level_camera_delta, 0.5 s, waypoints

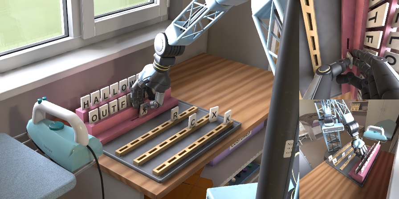R -2 747 1482, -28 93 22, -70 -36 61, 1, tips 0 -8 175, 30 17 179, 0 17 179, -30 -21 141. Camera 823, 1 44 90, 100 -2 0

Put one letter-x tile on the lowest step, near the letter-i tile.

R499501500500500499502t500491500i500500500m500502500r500500500
